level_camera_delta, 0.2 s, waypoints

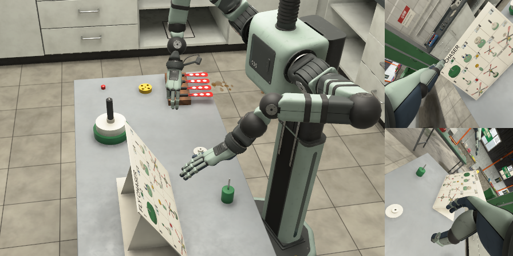R -18 1065 1534, 0 100 0, -10 0 -100, 62, tips 12 2 104, 20 76 105, 5 77 105, -8 34 55. L 95 972 1045, 0 100 0, 98 0 18, 25, tips 47 -87 62, 23 -120 81, 4 -129 85, -15 -122 82. Base. Camera 1292, 2 61 79, 100 -4 0

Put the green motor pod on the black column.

R531513457500481500501t500500500i500500500m500500500r500500500 L500500500500500500499i500500500m500500501r500501500 B500500500
